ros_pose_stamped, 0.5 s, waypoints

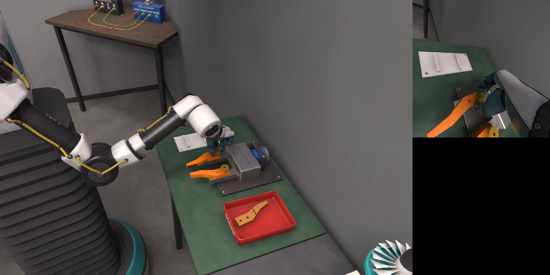R 559 -269 77, 0 0 -100, 85 53 0, 20, tips 15 28 124, 25 63 126, 6 63 125, -10 40 61, -21 40 55. Base. Camera 180 -894 751, 37 67 -65, 88 -47 1
pose: {position: {x: 0.5593, y: -0.2687, z: 0.0771}, orientation: {x: -0.483, y: -0.875, z: 0.001, w: 0.001}}
gripper: {position: 0.0198}
thumb: {thumb_x: 0.0145, thumb_y: 0.0283, thumb_z: 0.1243}
index: {index_x: 0.0247, index_y: 0.0629, index_z: 0.1261}
middle: {middle_x: 0.0057, middle_y: 0.0633, middle_z: 0.1253}
ring: {ring_x: -0.0097, ring_y: 0.0402, ring_z: 0.0610}
little: {little_x: -0.0206, little_y: 0.0397, little_z: 0.0547}
base: {forward: 0.0000, left: 0.0000, turn_left: 0.000}

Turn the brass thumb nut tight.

pose: {position: {x: 0.5598, y: -0.2675, z: 0.0763}, orientation: {x: -0.877, y: -0.481, z: 0.002, w: 0.001}}
gripper: {position: 0.0049}
thumb: {thumb_x: 0.0173, thumb_y: 0.0454, thumb_z: 0.1195}
index: {index_x: 0.0225, index_y: 0.0523, index_z: 0.1229}
middle: {middle_x: 0.0063, middle_y: 0.0557, middle_z: 0.1226}
ring: {ring_x: -0.0097, ring_y: 0.0406, ring_z: 0.0574}
little: {little_x: -0.0209, little_y: 0.0405, little_z: 0.0519}
base: {forward: -0.0001, left: 0.0002, turn_left: 0.000}
